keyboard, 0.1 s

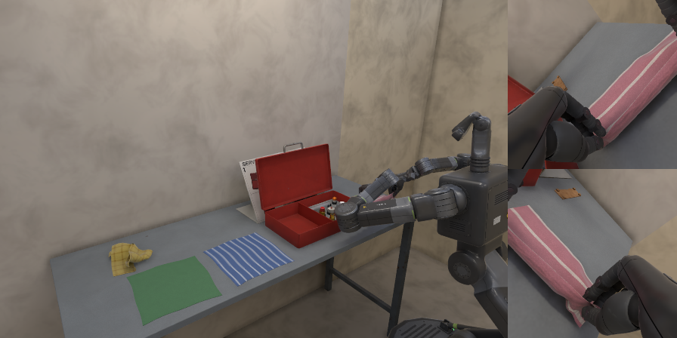R 716 738 1645, -7 99 12, -73 -14 67, 0, tips 14 40 124, 22 52 126, 3 51 125, -13 47 122, -27 49 109. L 553 739 1538, -7 99 12, 32 14 -94, 0, tips 14 -41 125, 24 -51 126, 6 -51 125, -10 -43 56, -22 -42 51. Base. Camera 782, 0 34 94, 100 1 0

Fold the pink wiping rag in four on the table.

R> d5 f5 s7 L> d5 f5 s7
